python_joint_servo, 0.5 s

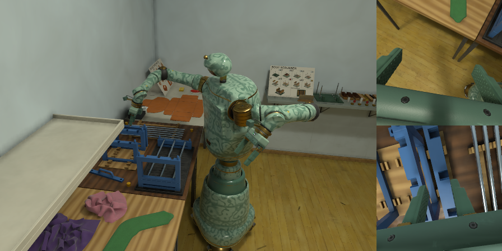R joints 112 43 -109 96 -127 91 57, 579 -267 185, 27 -15 -95, -49 -87 0, 36. L joints 87 147 -63 130 140 -70 -9, 243 526 343, 63 0 -78, -18 -97 -15, 110. Torso joints 289. Base. Camera 815 1396 1004, -31 -83 -46, -94 34 2
right.servo_j([1.958, 0.757, -1.903, 1.675, -2.209, 1.588, 0.990])
right.gripper.move(0.036)
left.servo_j([1.510, 2.559, -1.107, 2.263, 2.435, -1.222, -0.161])
left.gripper.move(0.110)
torso.move(0.289)
base.move(0.000, 0.000, 0.000)

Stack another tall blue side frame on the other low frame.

right.servo_j([1.937, 0.773, -1.909, 1.687, -2.229, 1.561, 0.994])
left.servo_j([1.510, 2.559, -1.106, 2.264, 2.434, -1.222, -0.160])
